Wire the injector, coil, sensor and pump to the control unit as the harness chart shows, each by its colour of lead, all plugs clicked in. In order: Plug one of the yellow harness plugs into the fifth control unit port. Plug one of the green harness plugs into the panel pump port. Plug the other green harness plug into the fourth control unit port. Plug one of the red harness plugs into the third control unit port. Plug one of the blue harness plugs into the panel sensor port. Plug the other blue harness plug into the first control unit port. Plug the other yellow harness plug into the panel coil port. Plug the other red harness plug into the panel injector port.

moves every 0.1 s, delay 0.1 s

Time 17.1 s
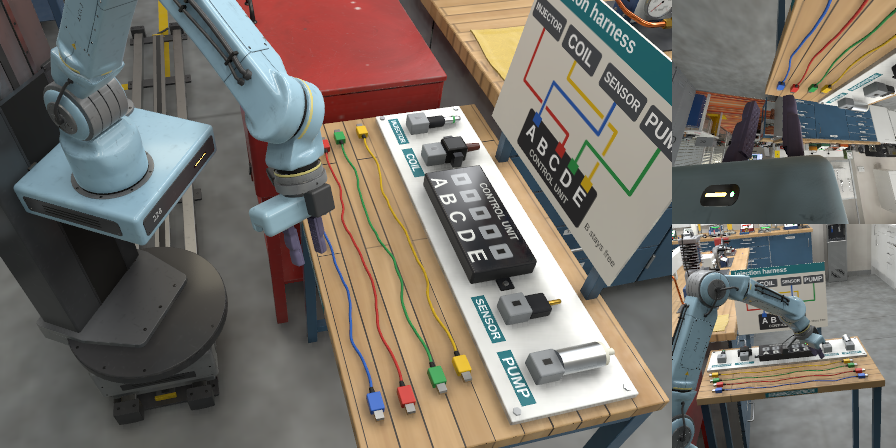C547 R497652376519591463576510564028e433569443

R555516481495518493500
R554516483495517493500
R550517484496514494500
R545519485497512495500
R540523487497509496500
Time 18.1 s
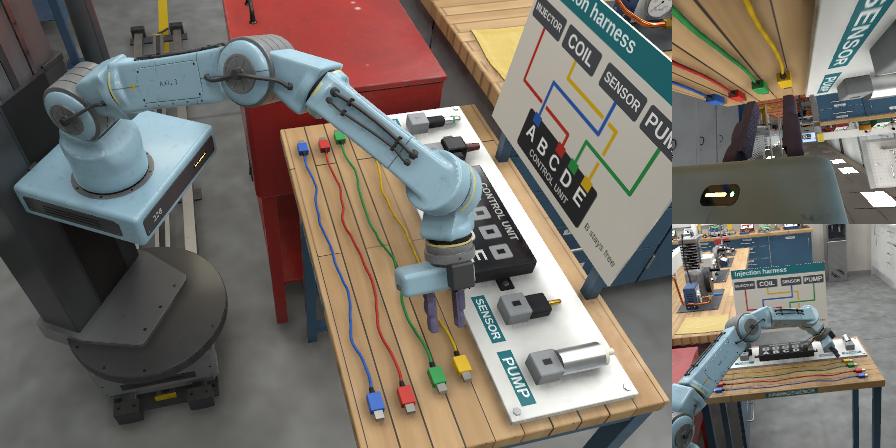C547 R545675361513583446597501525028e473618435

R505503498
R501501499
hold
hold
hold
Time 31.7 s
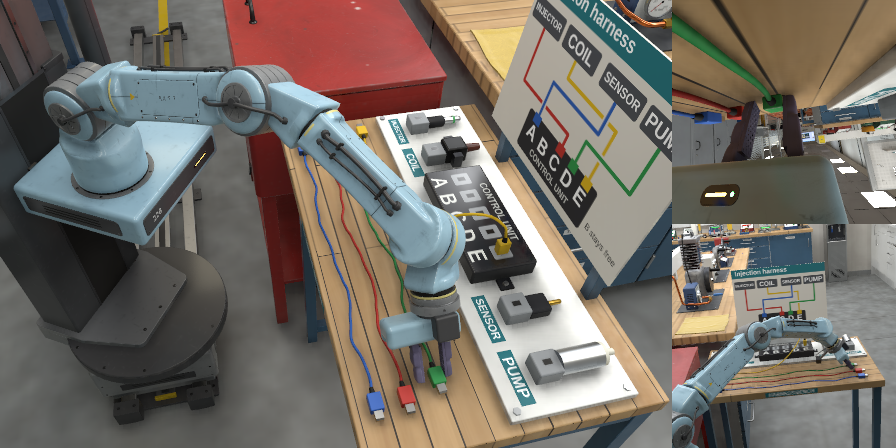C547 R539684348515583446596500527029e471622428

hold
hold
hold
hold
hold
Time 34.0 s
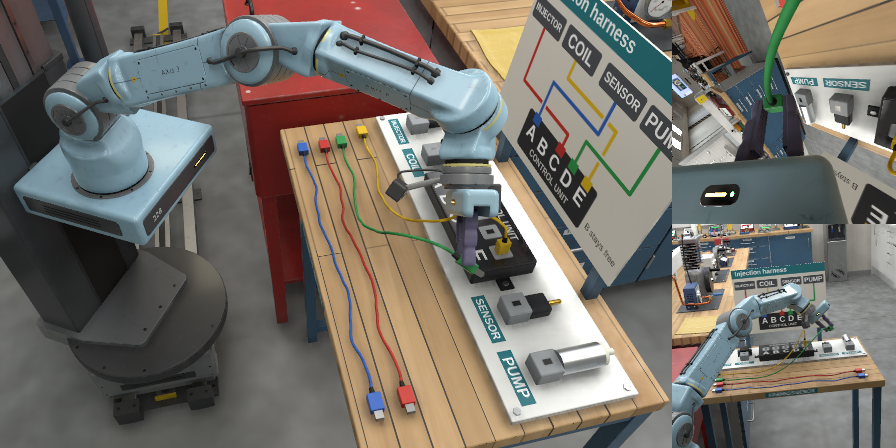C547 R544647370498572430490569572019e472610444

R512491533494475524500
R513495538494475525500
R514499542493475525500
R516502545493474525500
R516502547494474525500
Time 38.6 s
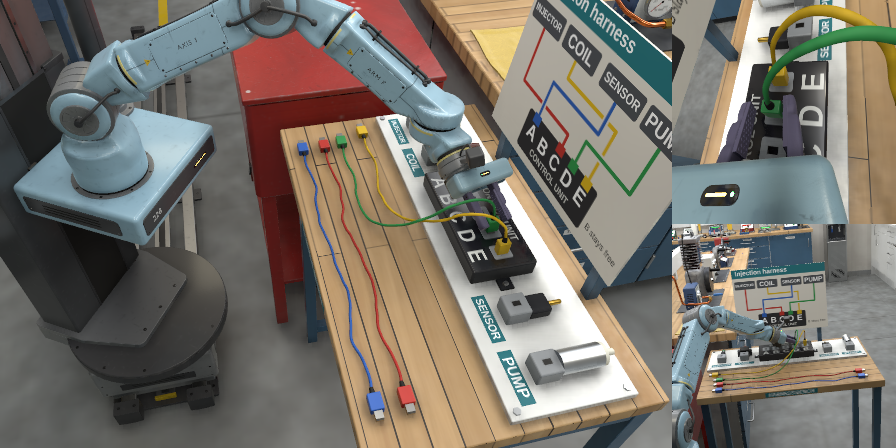C547 R562669405541546421411501454033e475608474

R501500499496490498500
R502501500496493498500
R503500500496493498500
R502499501497493498500
R501500501499496499500e501505507
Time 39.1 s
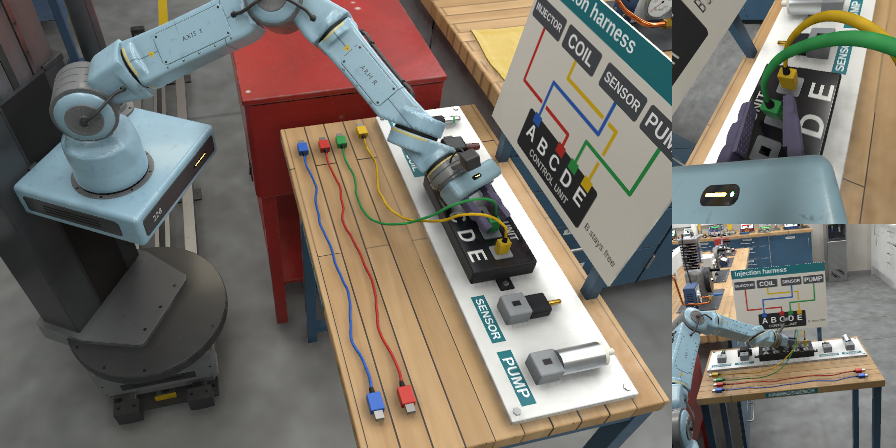C547 R563669405557538427422500438033e476611485

R502500501500499500467
hold
hold
hold
hold
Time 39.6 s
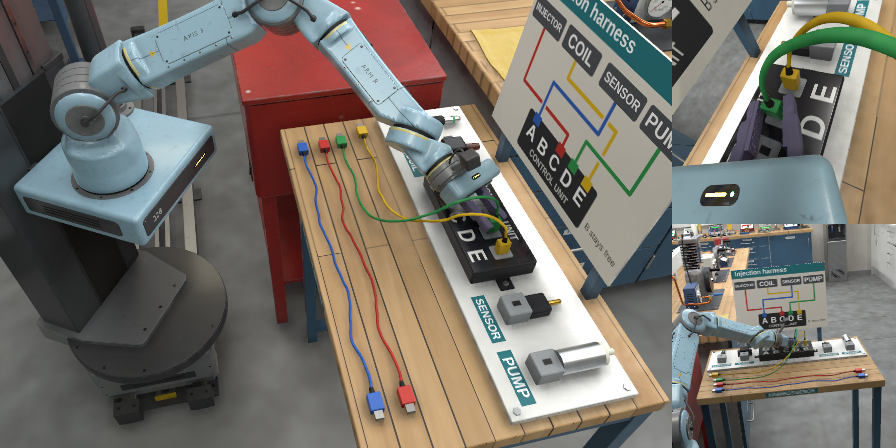C547 R563669405559538428423499436023e476613487

hold
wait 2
R500498500
R500494500
R500484500
R498473500
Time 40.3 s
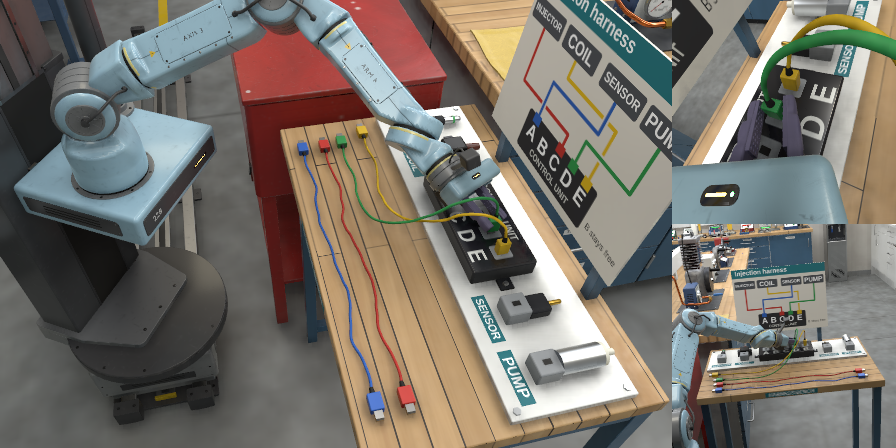C547 R563669405559538429423500436023e476612487

R496462499
R494454496
R494457489
R495463479499501499500
R496476463
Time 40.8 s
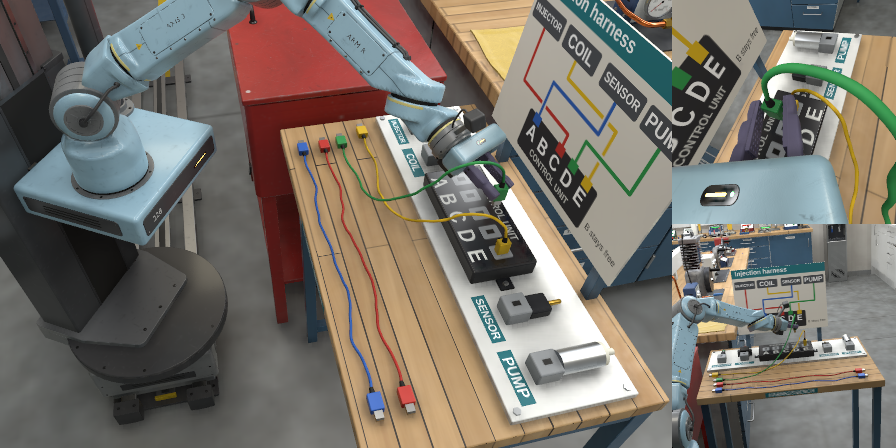C547 R561648403559538429423500436023e468597481

R498489452
R498500445
R498508445
R499516447499500500500
R499522448
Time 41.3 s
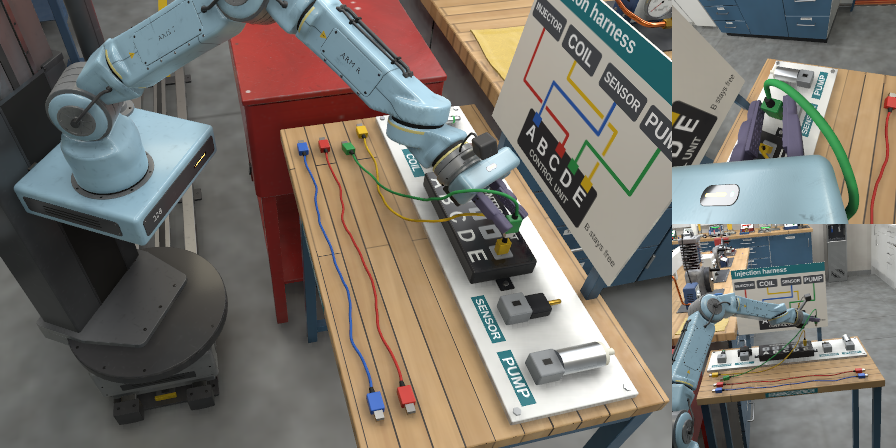C547 R560643377559537428422500437023e469598462

R499527455e520542485
R499530462e523550495
R502530476e520549500
R500529483e514541500
R500520490499500499500e509528499
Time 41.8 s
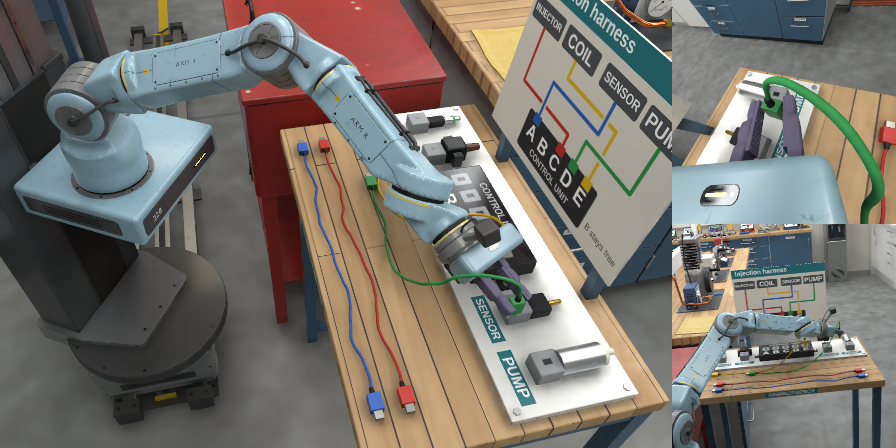C547 R559658354558536427422500437023e479620454

R500512494e504516499
Re502507499
R500502499
hold
hold
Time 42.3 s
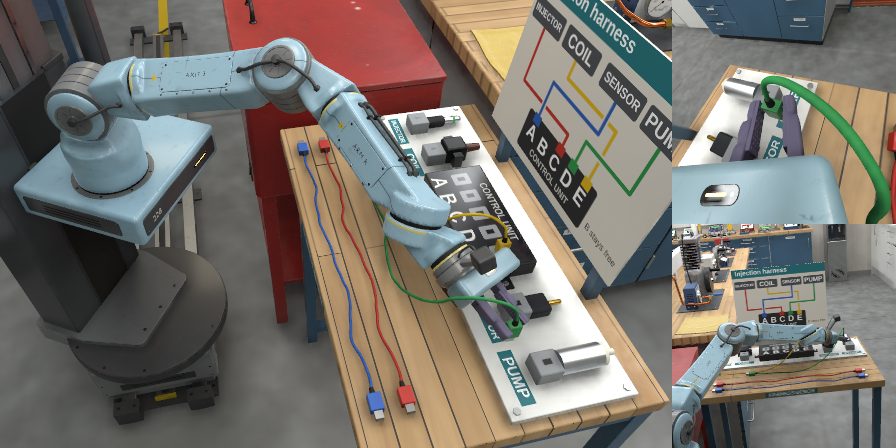C547 R559664351559535427422500437023e481628453

hold
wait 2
R504503496501501501500
R509503494500501500500
R511500493
R511500497
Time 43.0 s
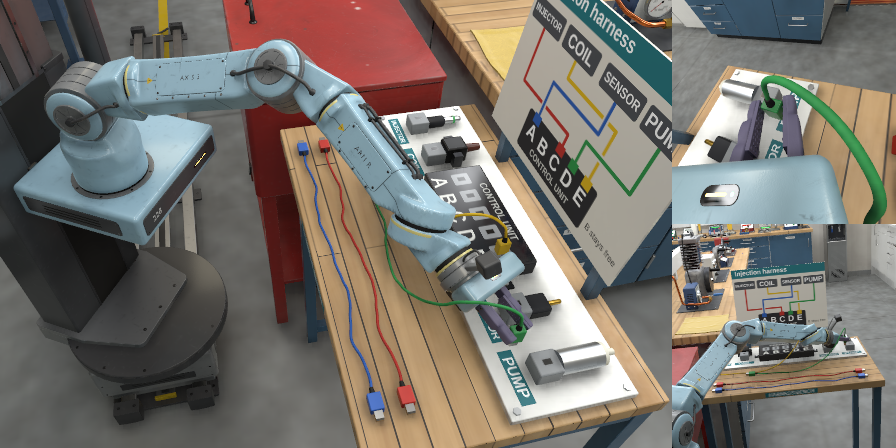C547 R560665349558535426421500438023e479626447

R509496495
R509498496
R510502496
R511503494500500499500
R516504493
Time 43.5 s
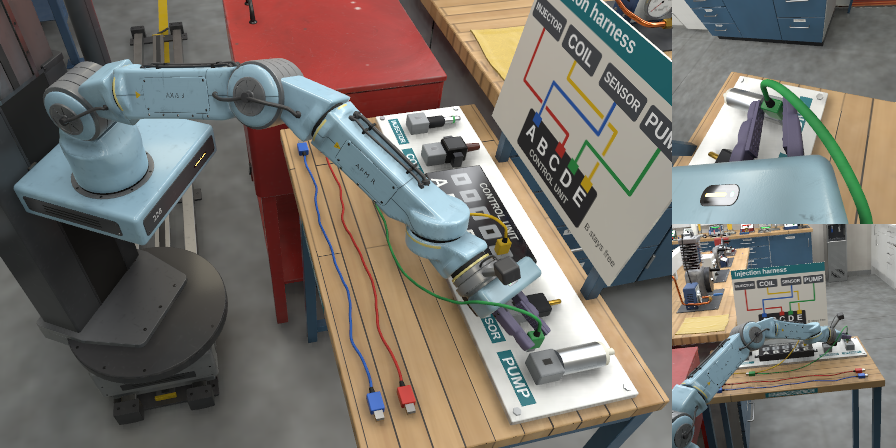C547 R566665348558535427422500438023e474624433

R515505492500501500500
R508505494
R503506498
R501508500
R500510500
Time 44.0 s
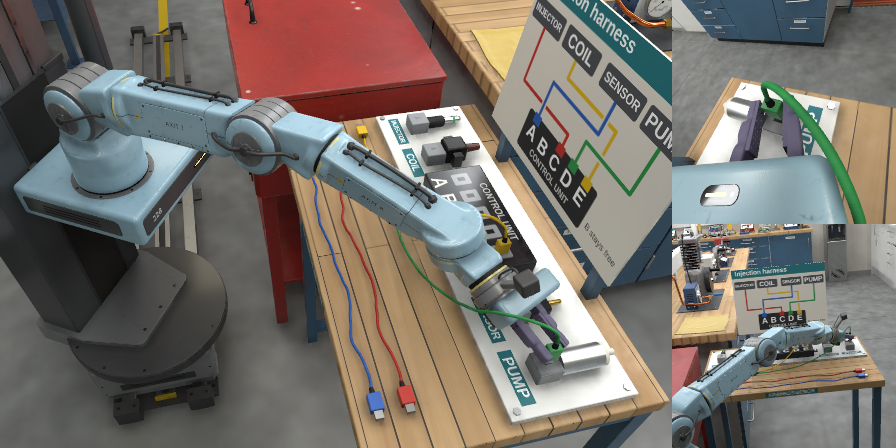C547 R572668345557535426421501439023e473637424

R500512501
R501516500
R501518500
R501520500
R500519501502499502500
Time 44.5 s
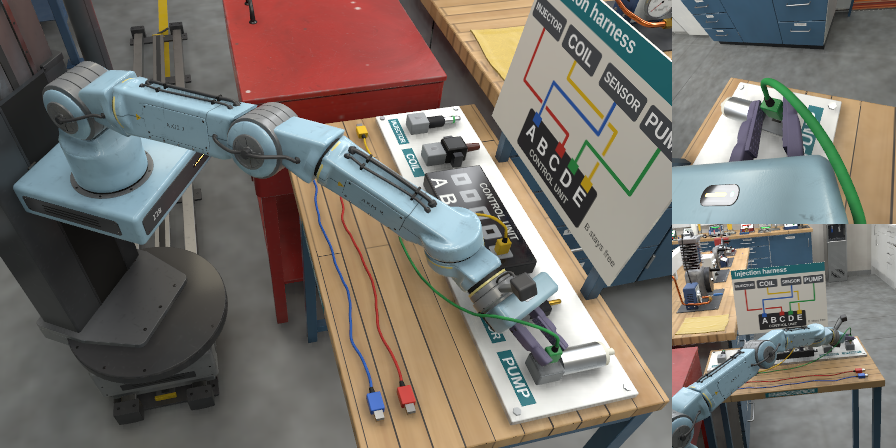C547 R572669344558533425421501439023e474639425

hold
hold
hold
R500505502
R500501502
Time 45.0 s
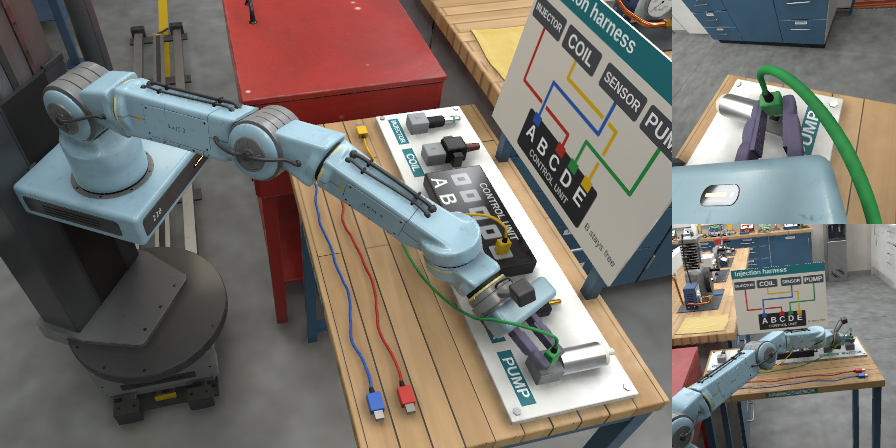C547 R572671344558533426421501439019e474640424

R500499502
R500497501
hold
hold
hold
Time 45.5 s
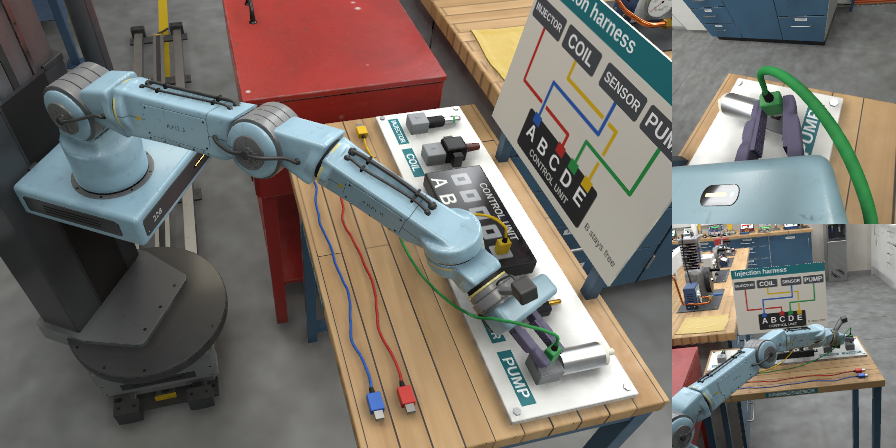C547 R572671345558535426421501438019e474639424

R500498500
R500495501
R500492500
R499489500
R496489502
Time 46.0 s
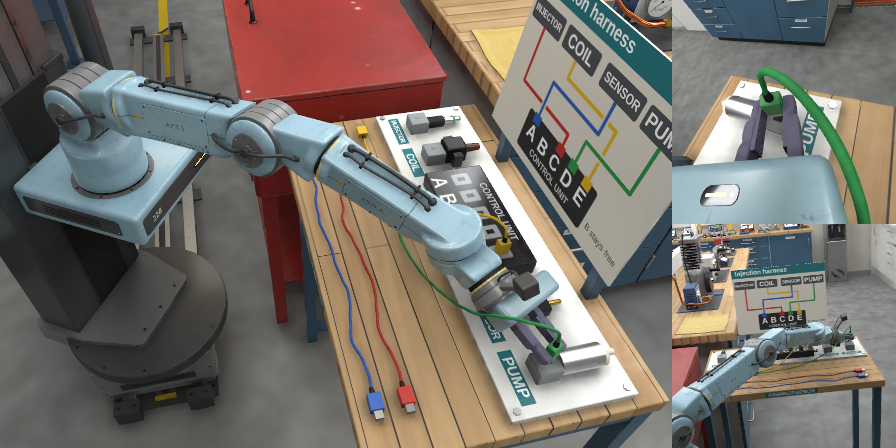C547 R572668345558535426421501438019e474637424

R493489505
R488493508
R483497509500500500500
R484499508
R488500505500500500500
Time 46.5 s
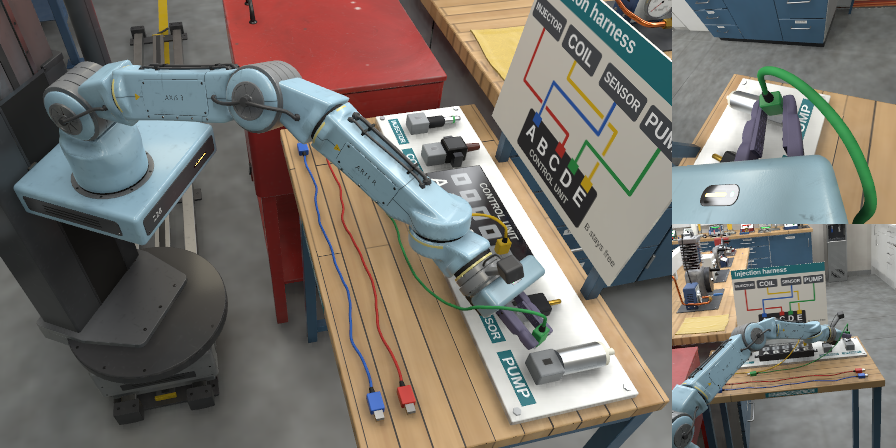C547 R566664348558535427422501438019e474624433

R489503503
R490505504501500501500e513511529
R492501505e512515529
R492497505e510514526
R494498505499500499500e507511520
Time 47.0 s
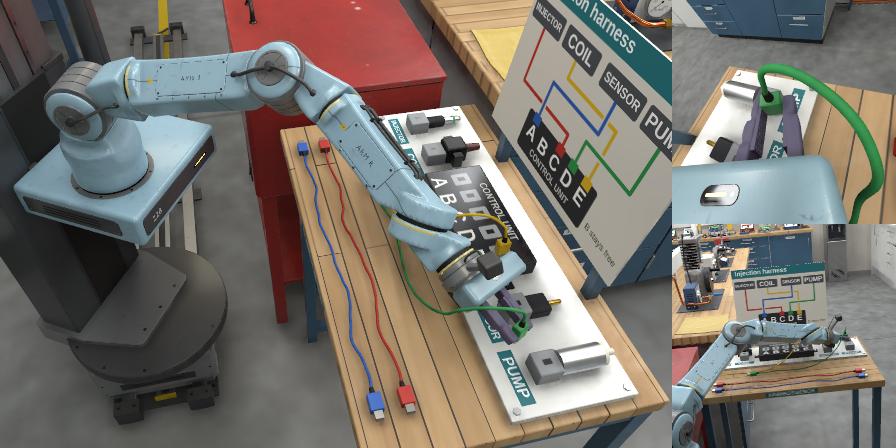C547 R560664350558536427422501438019e480626448

R496498502e504506510
hold
R499500499
hold
hold
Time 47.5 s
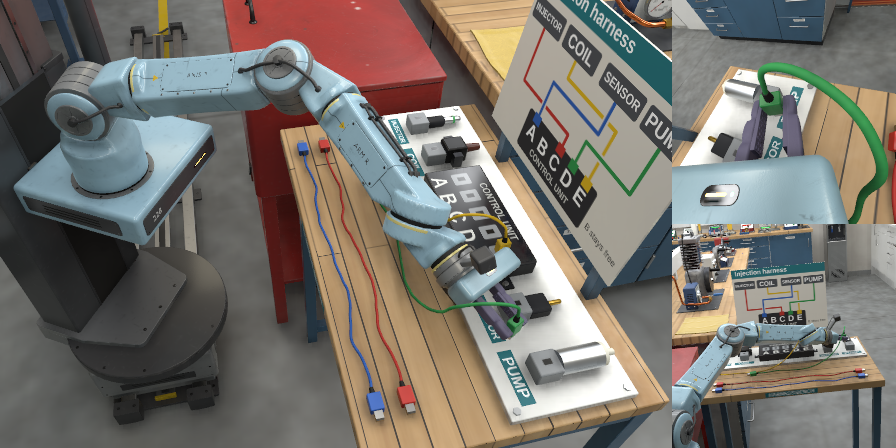C547 R559664351558535427422501438019e482629454

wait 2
R500496500500501500500
R499493501
R498491503501503500500e490473491
R499491506501504500500e484462483
R500486509500504500500
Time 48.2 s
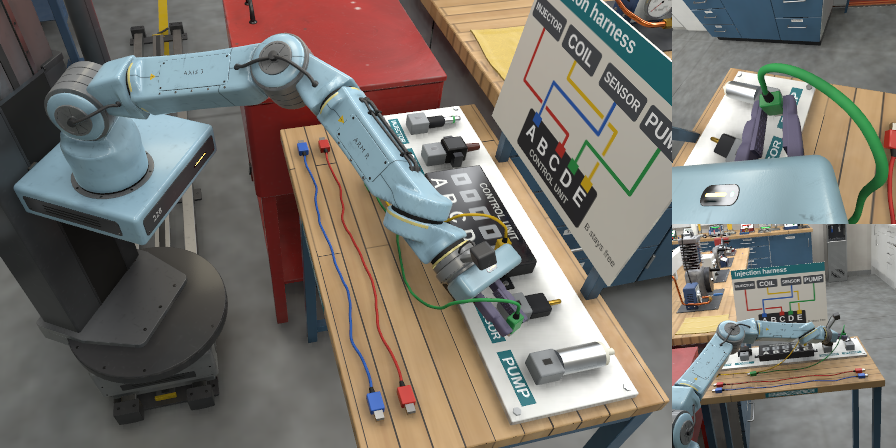C547 R558662352556535425420501440019e480624452

R500488510501503501500
R500486516502505501500
R499481531502509501500
R500477546502511501500
R501478551502511501500
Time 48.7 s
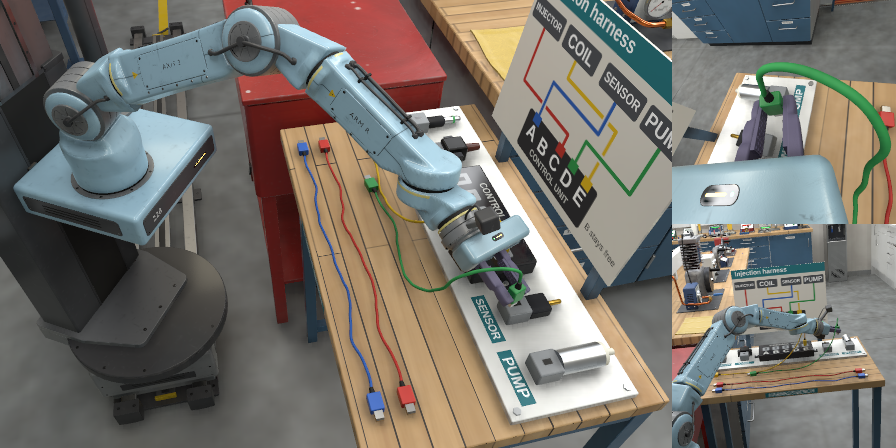C547 R559654361548537421414501449019e472607448

R501483552502510501500
R502490555502509501500
R502495557502509501500
R502500557502508501500
R502504556501507501500
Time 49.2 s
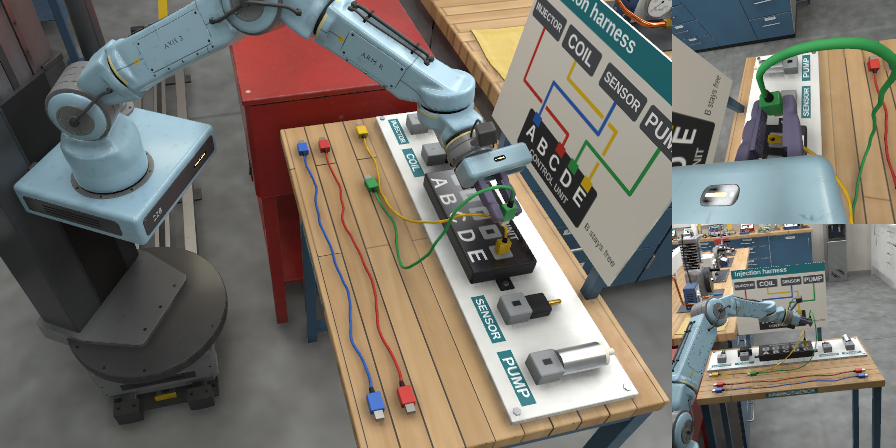C547 R559645390533541415407501464019e471600465

R501508551501507501500
R500515541501506500500
R498524528501505500500
R495532514
R494534503500502500500
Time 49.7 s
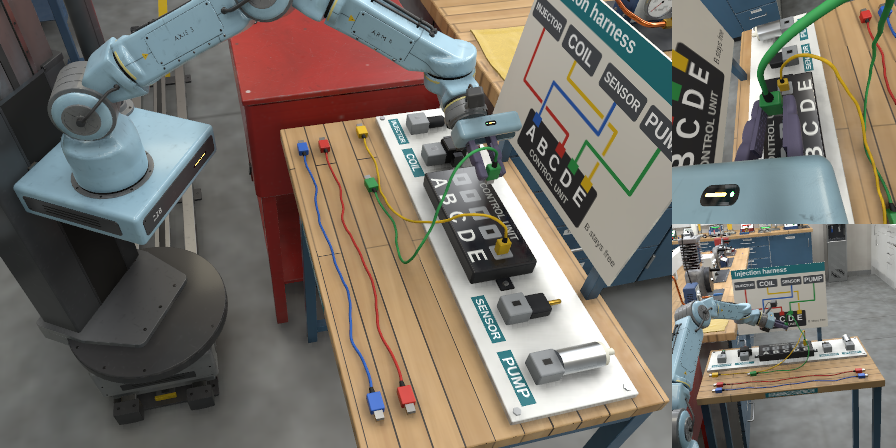C547 R559652415522543413403500475019e473604480

R495529498500502500500
R497521497
R498512498
hold
R500501500
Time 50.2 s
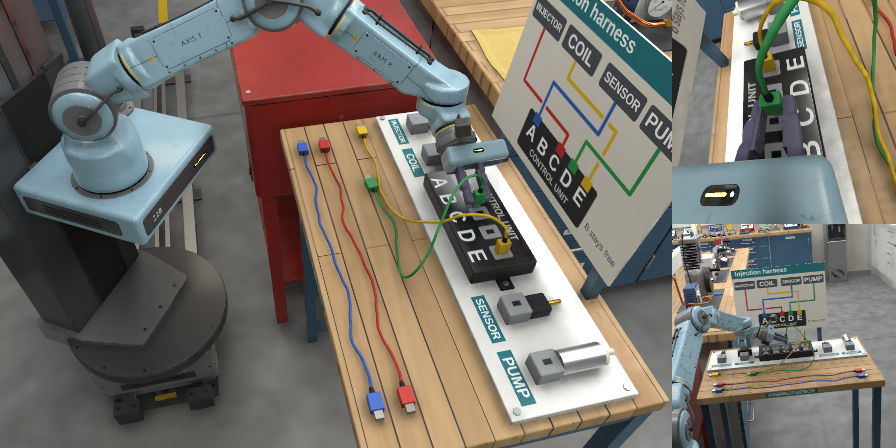C547 R557665415520543412402500478019e475609482

hold
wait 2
R502501497
R504502493
R508504486501501500500
R511505481
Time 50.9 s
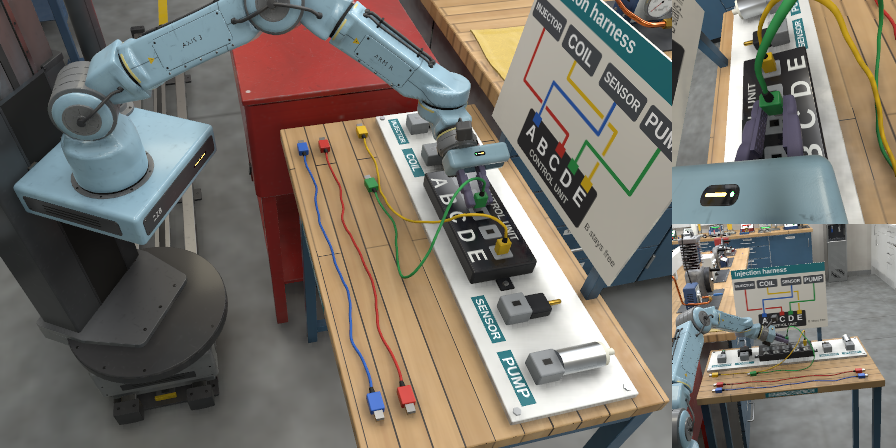C547 R558666414520543412403500478019e476611481

R510506481
R507505487
R504505494
R502507498
R501507500
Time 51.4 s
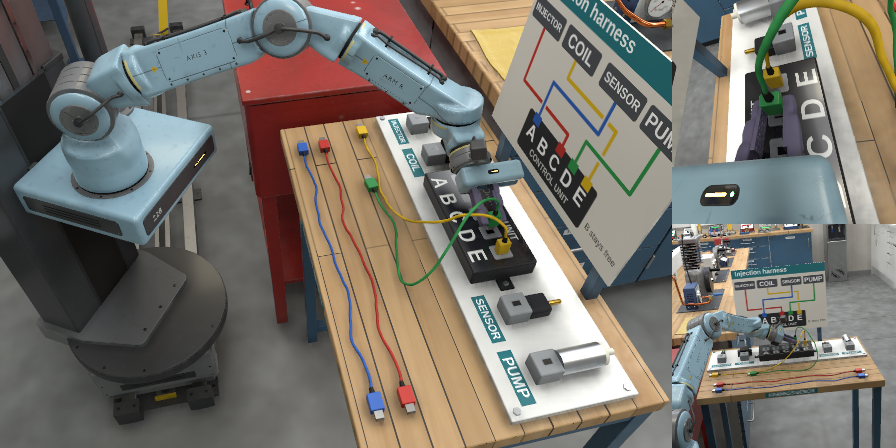C547 R562669406519544412402500479019e479617474

R500507500
R500505500
R499505500
R499504500501500501500
hold
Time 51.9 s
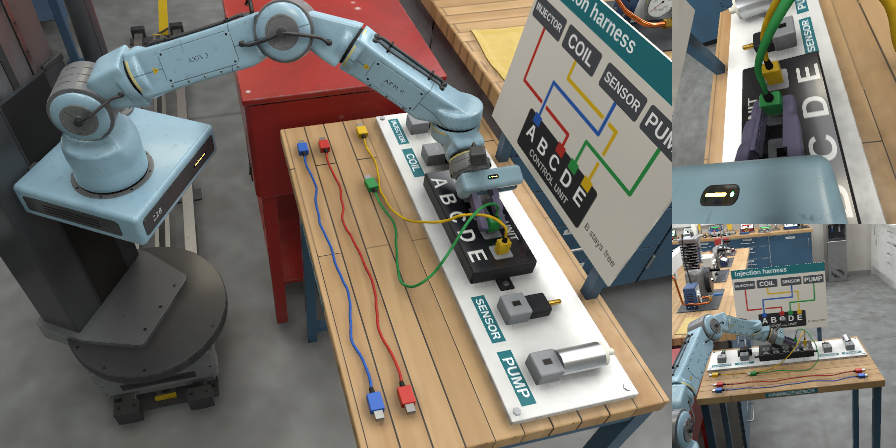C547 R562671406520544412402501478019e480619474

hold
hold
R499501500
R499500500500500501514
hold
hold
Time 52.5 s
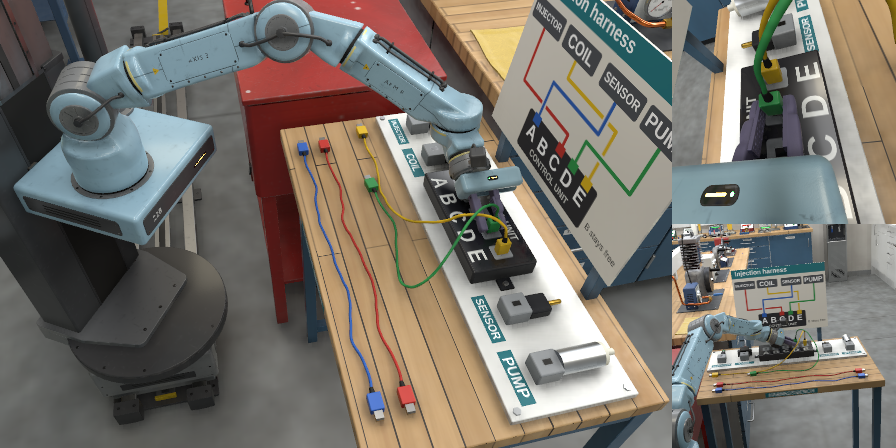C547 R562672406520544412402500478025e480619474

hold
hold
R499500500500499500500
R497499499500497500500
R498498498498490499500
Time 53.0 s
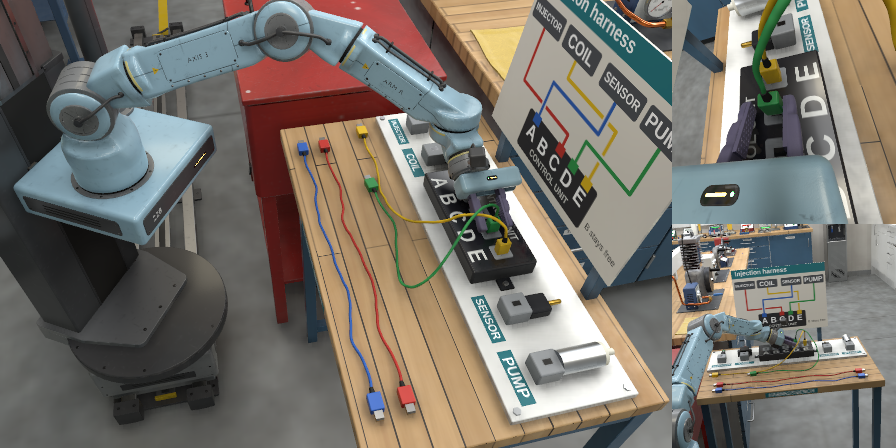C547 R562672406521544413403500477033e480618474

R501496497497484498500
R502496498497479498500
R503496498497478499500e492485512
R503497500497482499500e495493512
R502498500498487499500
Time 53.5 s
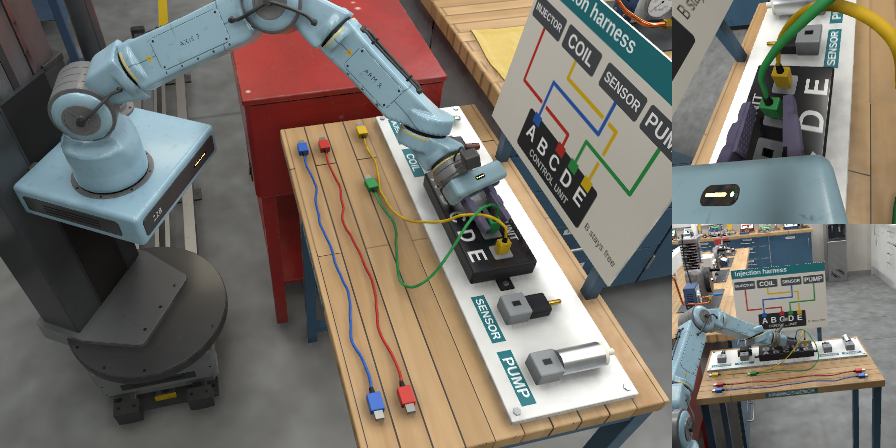C547 R562670405549539422416500446033e475609479

R502498500499489499500
R502499501499492499500
R502500501500496500467
R502500501500499500500
hold
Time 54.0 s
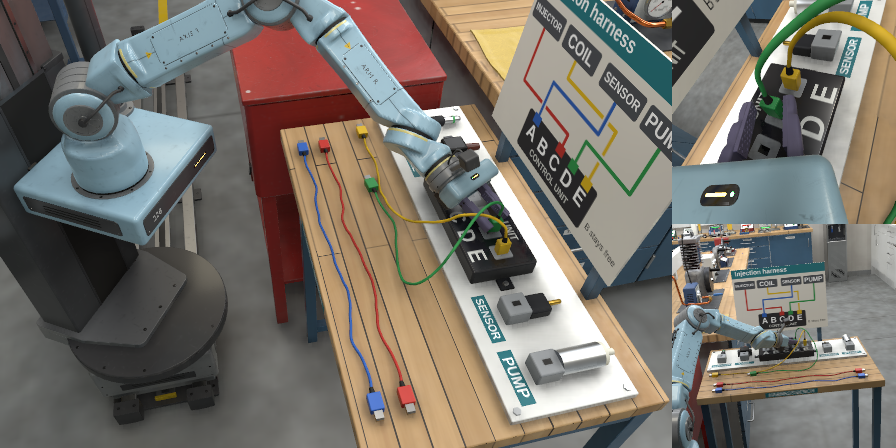C547 R563669405561538430424500435028e475609482

hold
hold
hold
R500498501
R500494501
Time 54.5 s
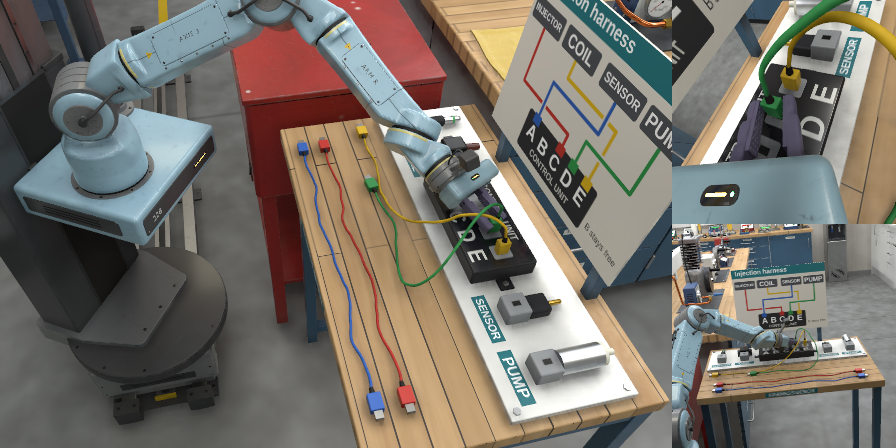C547 R563669405560537430424500435023e475609482

R500484500e497494505
R498474500
R496465500
R495458497
R496457491499501499500
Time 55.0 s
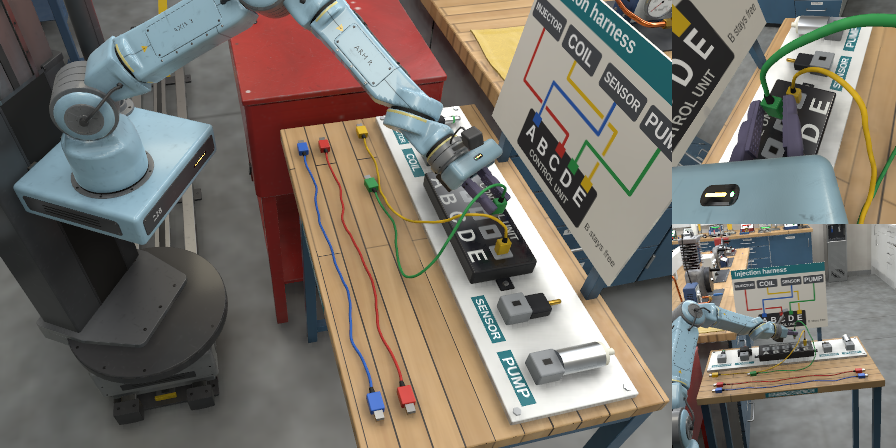C547 R562656405561537430424500435023e472604484

R499462483
R503474469499500499500
R507483455499500499500
R510495448499500499500
R510502446499500498500
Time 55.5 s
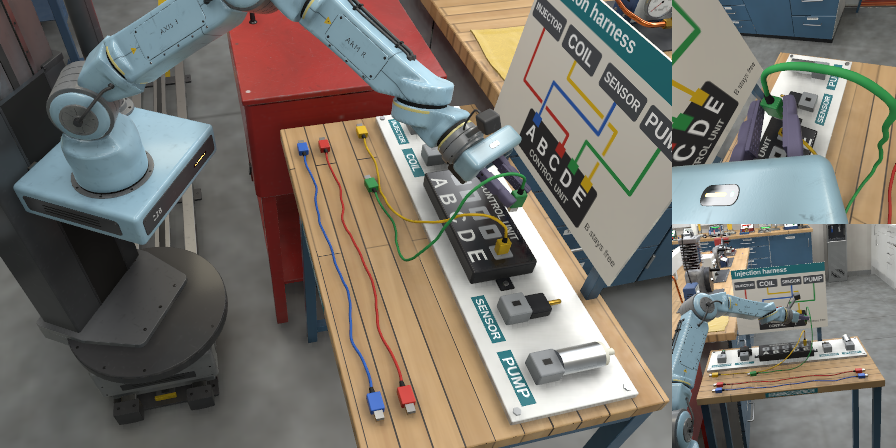C547 R564641389560535428424500436023e468596471

R511509444
R511515443499500499500
R510520447498500499500
R510525454498500499500
R508528464
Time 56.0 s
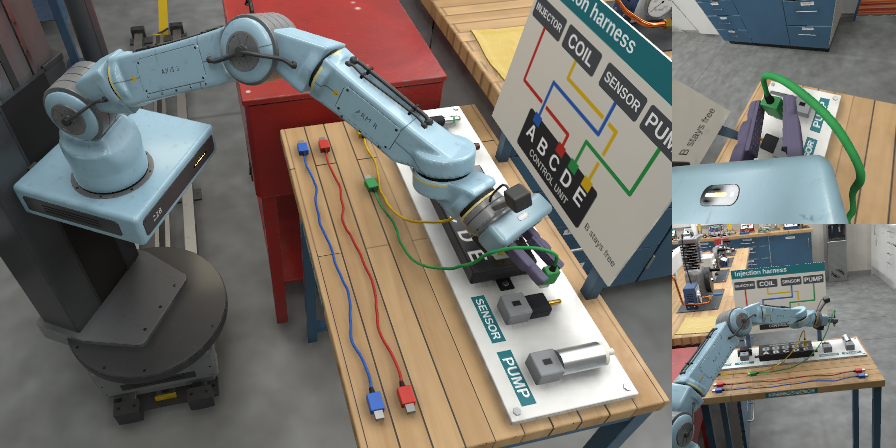C547 R569649359561532427423501436023e472610444

R505531472499500499500
R504533480
R504530486
R502521490500499499500
R501513494
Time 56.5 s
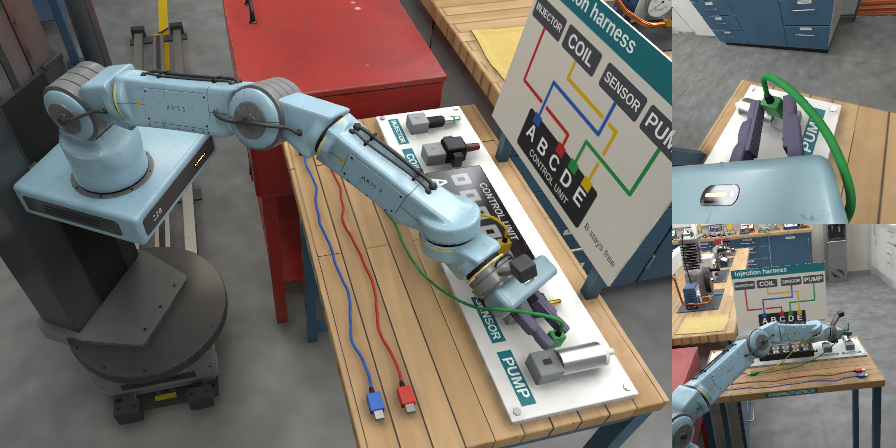C547 R572665347561531427423501436023e474630430

R500505499
hold
hold
hold
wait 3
R501501500499501500500
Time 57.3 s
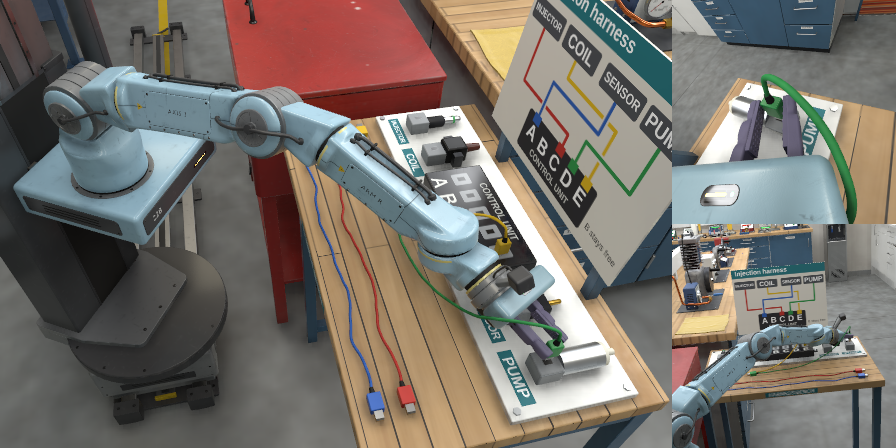C547 R572667346562530427424502436023e475633429

R502502500
R502504500499501499500
R501505500
R502506500499501500500
R500506500
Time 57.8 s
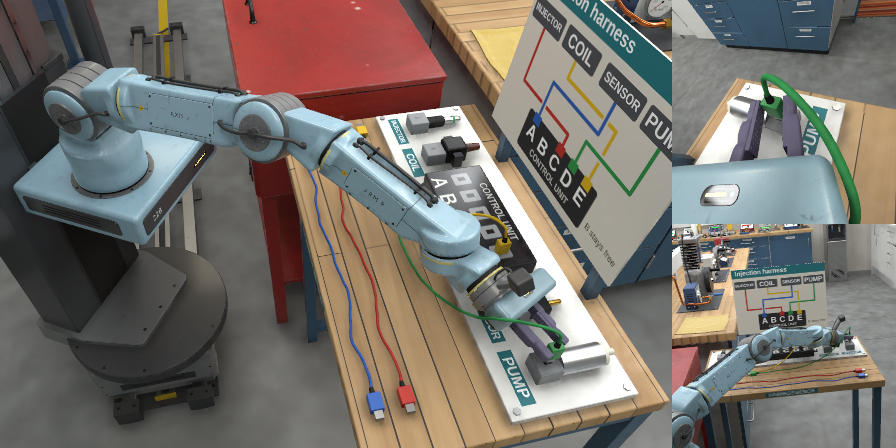C547 R573668346561529426422501437023e476636429

R500506500
R500505500
R500504500501500500500
hold
hold
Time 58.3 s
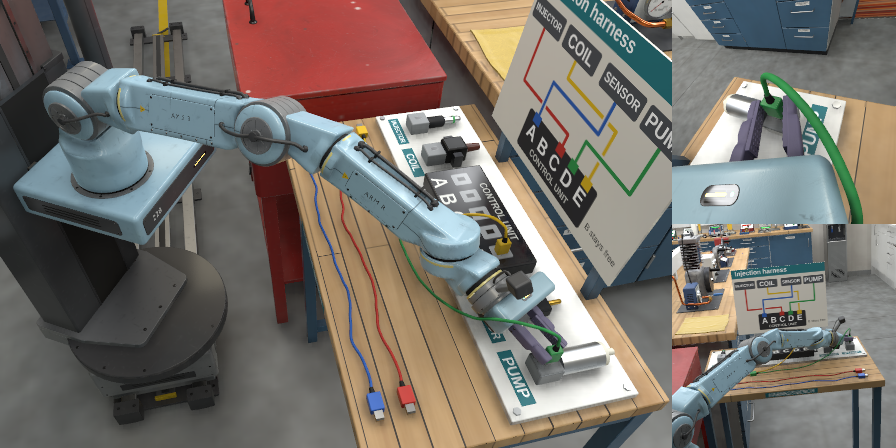C547 R572670346560528425422501438023e476638429

R501504500
R501506500
R501508500
R501510500
R501510500
R501510500
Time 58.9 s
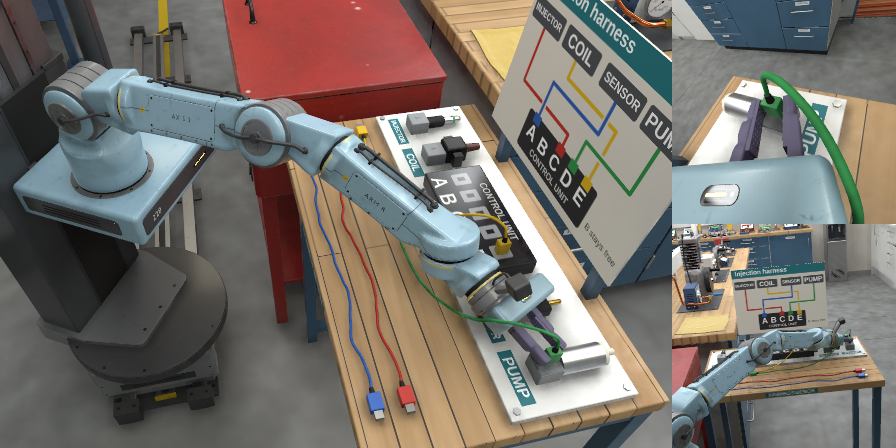C547 R572671345560528425422501438023e476639429

R501510501
hold
hold
hold
hold
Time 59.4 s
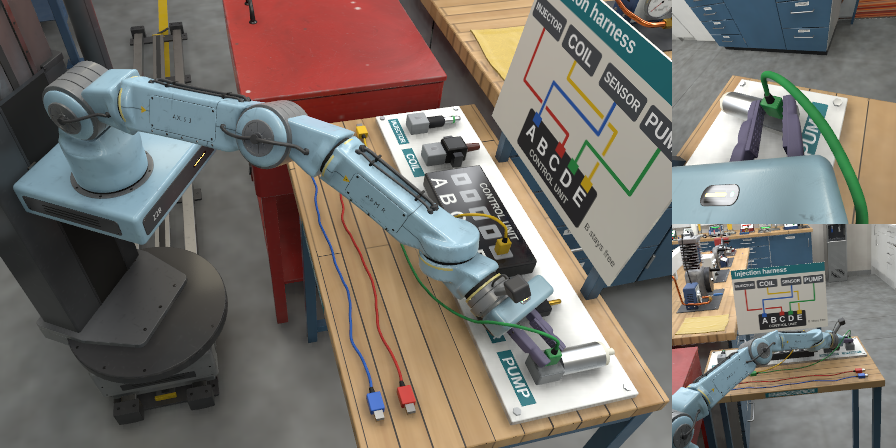C547 R572672345560528425422501438022e476640429

R501504500
R501501500
R501499500
R501497501
hold
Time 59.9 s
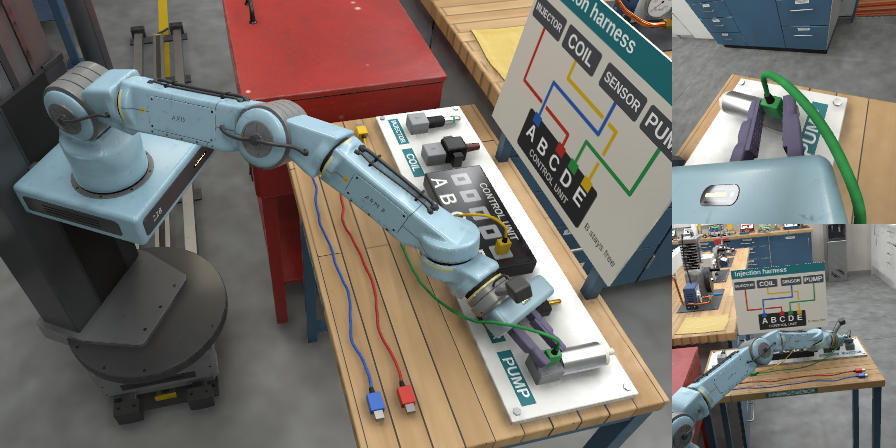C547 R572672345560529425422501438022e476639429

hold
R500499501
R500500501500500499514
R501500501500500500510
hold
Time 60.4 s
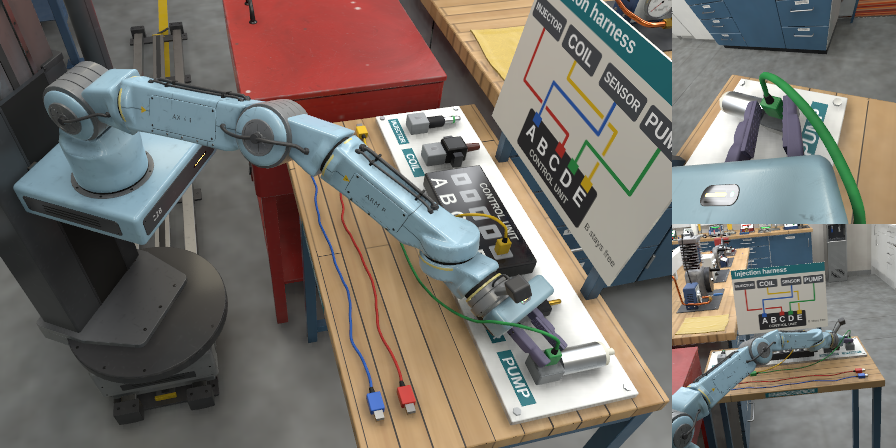C547 R572672346560529425422501438031e476639429

hold
R500501501
R499500502
R497499504
R495497508500499499500
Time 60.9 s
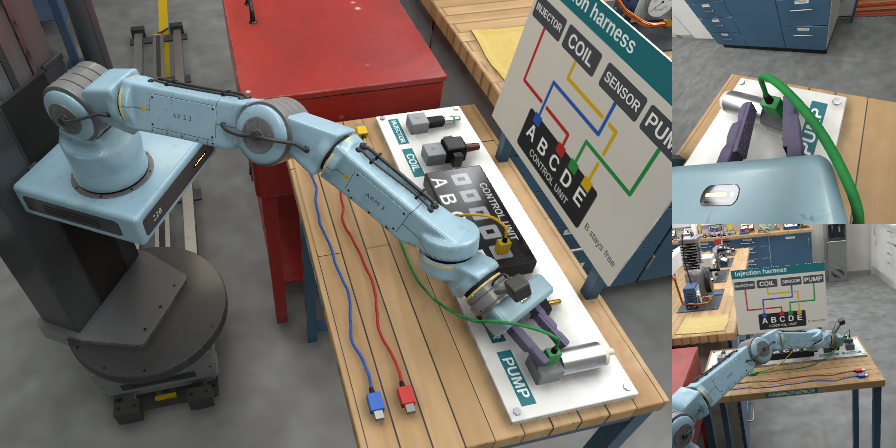C547 R572672346560529425422501438033e476638430

R494496511
R494495511
R492493512501500501500
R490487523503500503500e507486540
R489481533505500503500
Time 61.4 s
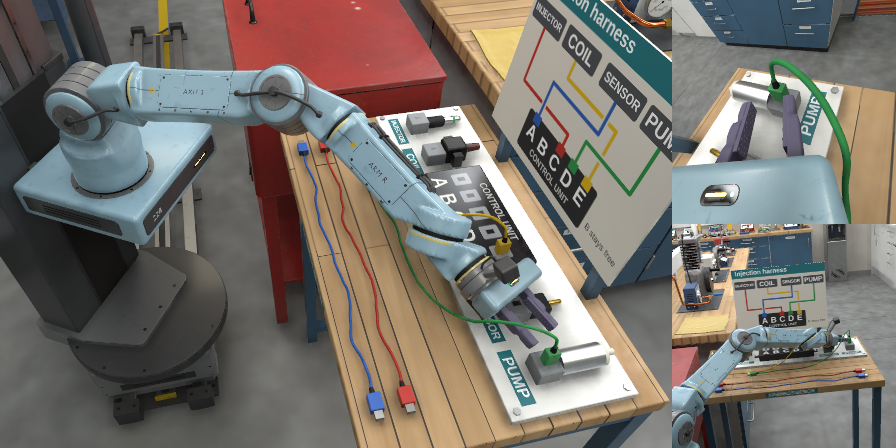C547 R568668352560530426422501437033e481634444

R491487527506500504500e502485535
R494493516506500505500e506507527
R497497512506501505500e505510519
R497494513506501505500e501501513
R496495511506500505500e500496508
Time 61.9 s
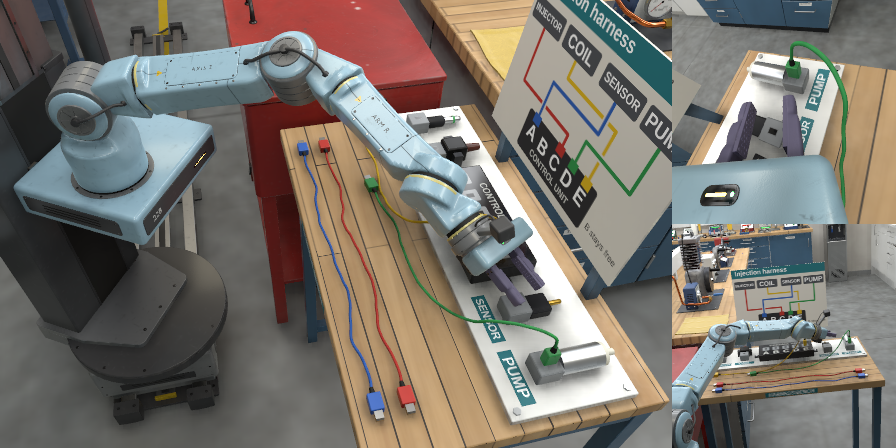C547 R565662364557542430422501437033e483630461

R497495510506500505500e499495505
R498495511505500504500e498492504
R496492517510500508500e495483501
R493488526518500514500e491473493
R489485531522501517496e488468484
